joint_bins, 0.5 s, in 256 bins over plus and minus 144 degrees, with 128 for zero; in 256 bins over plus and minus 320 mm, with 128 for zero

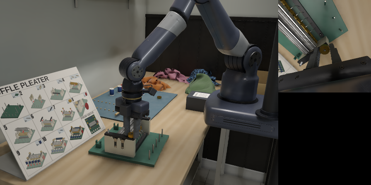R joints -53 52 80 0 47 155, 361 396 104, 0 0 -100, -98 22 1, 29. Torso joints 578. Base. Camera 5 1119 510, 40 -87 -31, -91 -42 2

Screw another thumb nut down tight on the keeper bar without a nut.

128 126 128 128 129 128 87 128 128 128 128
